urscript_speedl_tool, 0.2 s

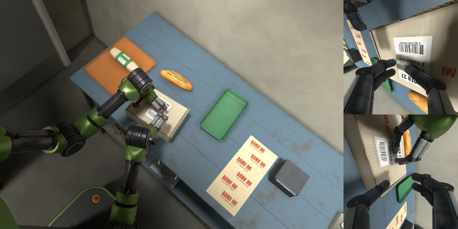R 40 1068 420, 47 54 69, 31 -84 45, 45, tips 0 -32 146, 12 30 147, -12 30 146. L 38 1120 513, 55 79 -27, -52 57 64, 17, tips 0 16 145, 12 -18 146, -12 -18 146. Base. Camera 2071, 7 92 40, 100 -8 0

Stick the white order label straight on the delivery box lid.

speedl(in_tool([-0.188, 0.049, -0.001, 0.00, 0.00, -0.02]), a=5) # right
rq_move(165) # right
set_thumb([0.000, 0.000, 0.000]) # right
set_index([0.000, 0.000, 0.000]) # right
set_middle([0.000, 0.000, 0.000]) # right
speedl(in_tool([0.084, -0.022, -0.006, 0.00, 0.00, 0.00]), a=5) # left
rq_move(208) # left
set_thumb([0.000, 0.009, 0.002]) # left
set_index([0.000, 0.000, 0.000]) # left
set_middle([0.000, 0.000, 0.000]) # left
set_base([0.000, 0.000, 0.00])
